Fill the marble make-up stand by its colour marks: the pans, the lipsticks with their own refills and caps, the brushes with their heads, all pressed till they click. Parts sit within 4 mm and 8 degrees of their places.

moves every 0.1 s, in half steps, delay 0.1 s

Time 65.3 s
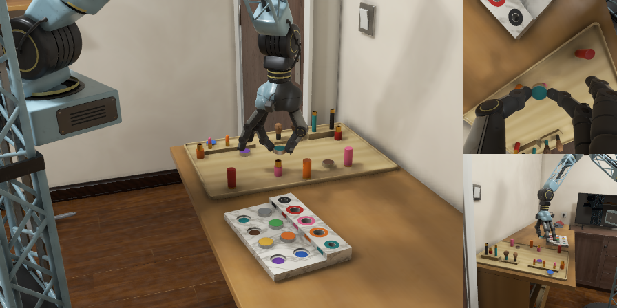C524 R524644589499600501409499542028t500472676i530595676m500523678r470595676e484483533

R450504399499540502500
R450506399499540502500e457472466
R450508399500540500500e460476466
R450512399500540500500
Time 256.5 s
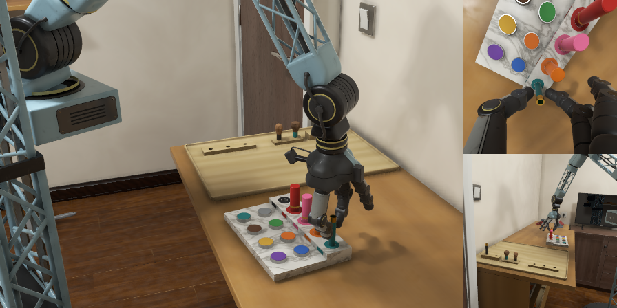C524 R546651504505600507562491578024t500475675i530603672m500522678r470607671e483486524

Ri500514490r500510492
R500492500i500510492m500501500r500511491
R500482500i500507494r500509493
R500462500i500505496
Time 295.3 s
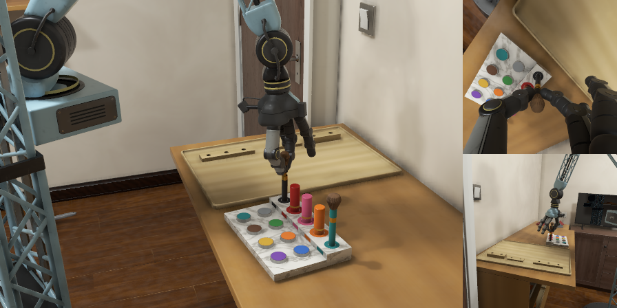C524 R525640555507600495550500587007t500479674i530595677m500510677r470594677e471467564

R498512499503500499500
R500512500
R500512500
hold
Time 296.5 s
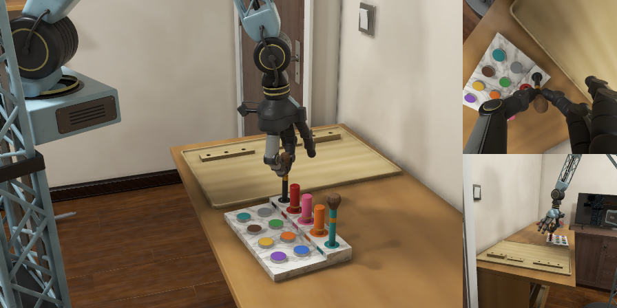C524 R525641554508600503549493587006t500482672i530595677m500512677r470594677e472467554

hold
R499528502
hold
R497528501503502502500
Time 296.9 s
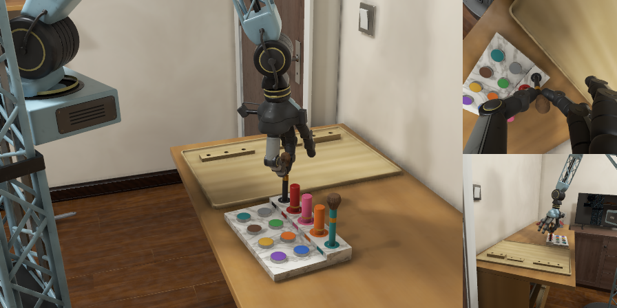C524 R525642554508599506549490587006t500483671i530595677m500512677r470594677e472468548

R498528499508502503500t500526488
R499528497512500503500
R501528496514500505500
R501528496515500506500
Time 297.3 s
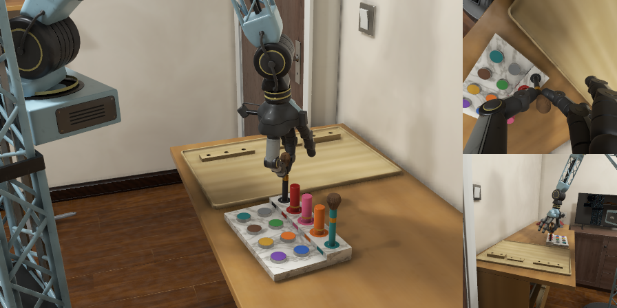C524 R525642553508599511549487586006t500484671i530595677m500513677r470594677e471469543

R499530497515500506500
R501528496514500505500
R499528497509500504500
Rt500524490m500450467
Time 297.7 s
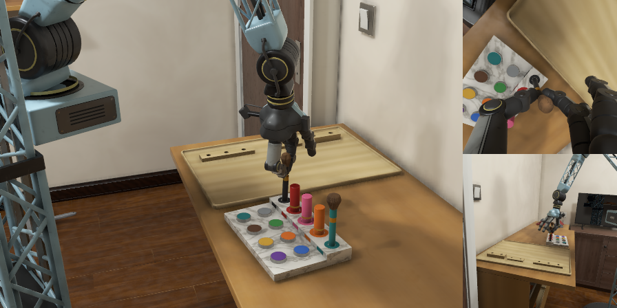C524 R525642553505598519549481585006t500485670i530595677m500514677r470594677e471471532

hold
hold
R501520503498500503500
R502512504494500506500
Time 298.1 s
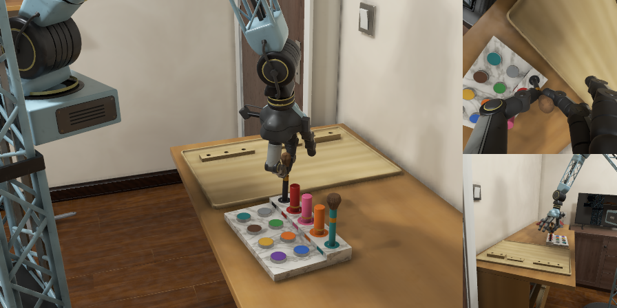C524 R525642553505598520549480585006t500486670i530595677m500514677r470594677e471472530

R503508507493500507500
R503502507493500507500
R502502504494500506500
hold
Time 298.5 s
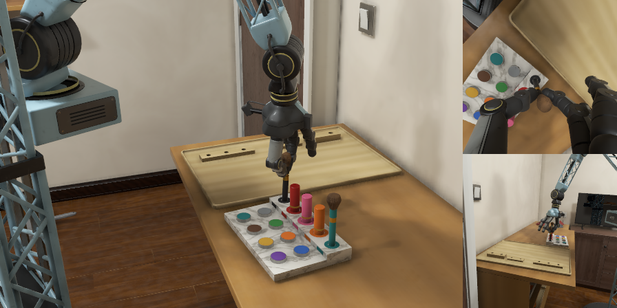C524 R526641553501599515550486586006t500484672i530595677m500513678r470594677e472470537

hold
hold
Rt500526487
hold
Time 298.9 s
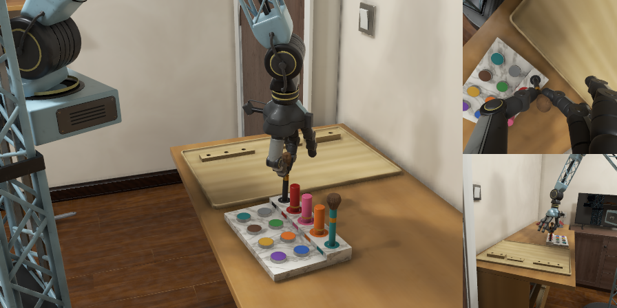C524 R526641553501599514550488586006t500484672i530595677m500513678r470594677e472470539

hold
R499504502491500496500
R498504503480500494500e500488565
R497502508474500492500
R498500503476500493500e499490587
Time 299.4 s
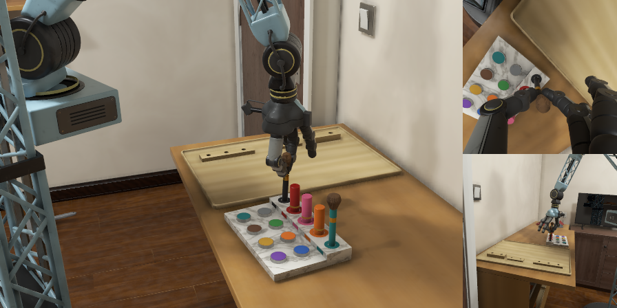C524 R525641554503600508549492587006t500484672i530595677m500513678r470594677e472469545

R499500502482500495500
R500500500491500496500
R498504499t500523489i500499500m500458474r500499500
R499510497501500498500t500518492i500496501m500464480r500494502
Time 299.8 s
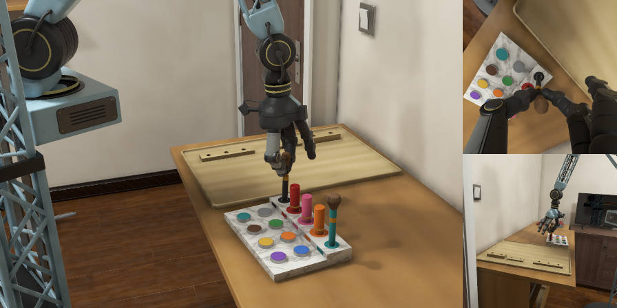C524 R525641554507600496549500587006t500483673i530595677m500512678r470594677e472467558

R499518497505500496500t500513495i500495502m500472486r500494502
R498524496505500496500t500515494i500497501m500469484r500498501
R497530498507498497500t500517493i500501500m500463479r500502499
R497534498507498497500t500520492i500503499m500458475r500504499
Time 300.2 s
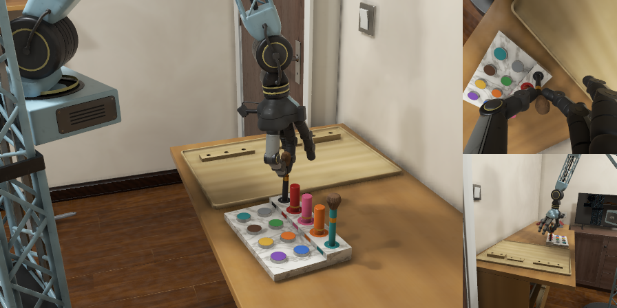C524 R525642553509600498549497587007t500483672i530590678m500513678r470589678e472467555

R498536496t500522490m500454471r500504499
R499534497503500499500t500525489i500502499m500451467r500503499
R504522498
Rt500518491m500461471
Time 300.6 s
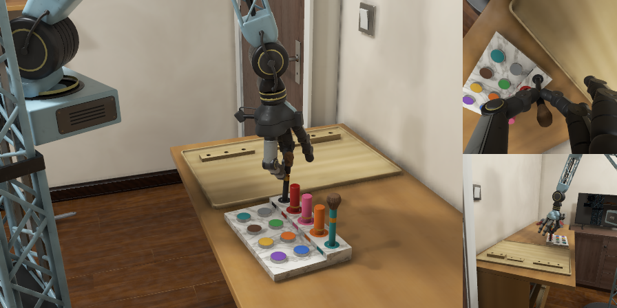C524 R524645554511599501548494587000t500491669i530593677m500504674r470594677e473469551

Rt500518491m500460471
hold
Rt500488507i500531480m500507504r500531480
Rt500492507
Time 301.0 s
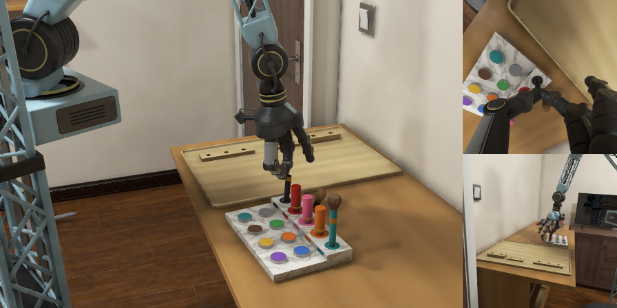C524 R525645554511599501548493587000t500491669i530594677m500504675r470594677e473469551

hold
Rt500502500i500506495m500490496r500506495
Rt500517491i500496503m500470483r500496503
Rt500528484i500493506m500456469r500493506
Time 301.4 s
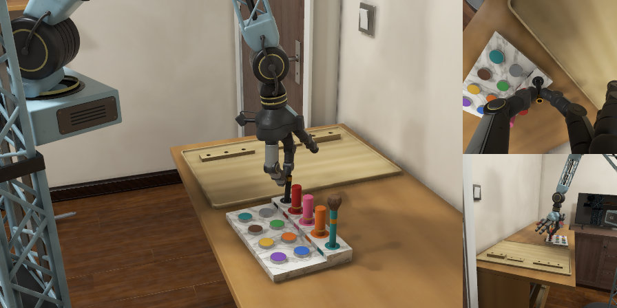C524 R525646553511599501549493587002t500484675i530623658m500509677r470624658e474470550

Rt500527484i500492506m500457468r500492506
R502500497i500492506r500492506
R500496500t500522488i500496503m500464475r500496503
R498492503t500505496i500503498m500487491r500503498
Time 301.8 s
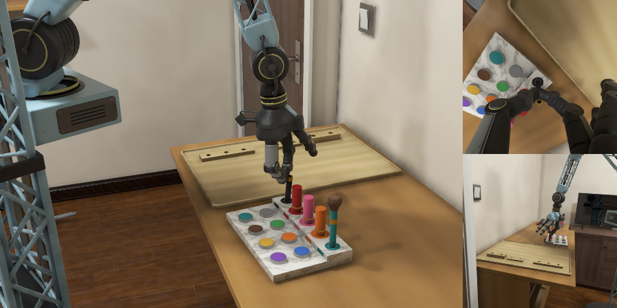C524 R525646553511599501549493587000t500489673i530615665m500502675r470615665e474470550

R497490505t500485502i500510492m500518502r500509492
R497494505t500478503i500510491m500529503r500510492
Ri500507494
hold
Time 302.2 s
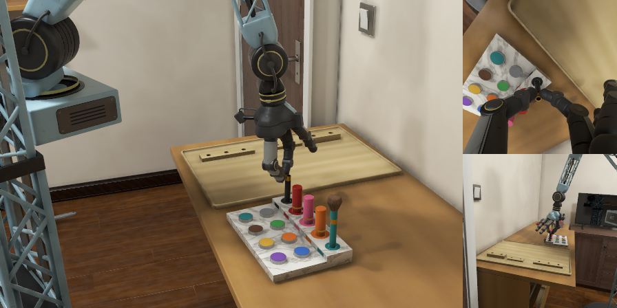C524 R524645554511599501549493587013t500479674i530621660m500515676r470621660e473469551

hold
hold
R500500500
hold
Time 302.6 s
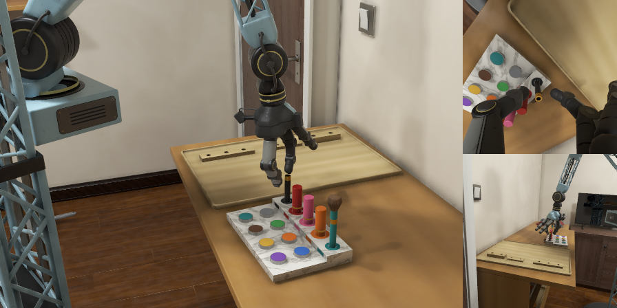C524 R524645554511599501549493587041t500467676i530625657m500531678r470625657e473469551

hold
R500484500
R500470500
R500462500
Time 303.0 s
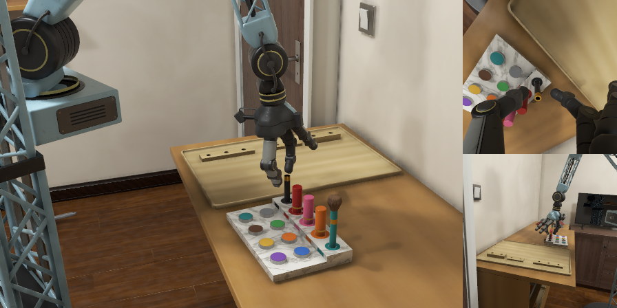C524 R524644554511599501549493587041t500467676i530624657m500531678r470625657e472468551

R500462500
R500464500
R500462500
R499462502
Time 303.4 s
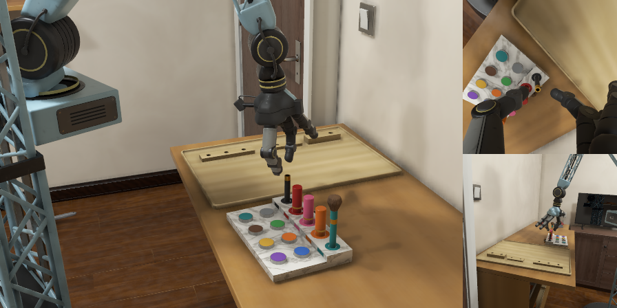C524 R524636554511599501549493587041t500467676i530624657m500531678r470625657e466464551

R500462500
R500464500
R500466500
R500478500
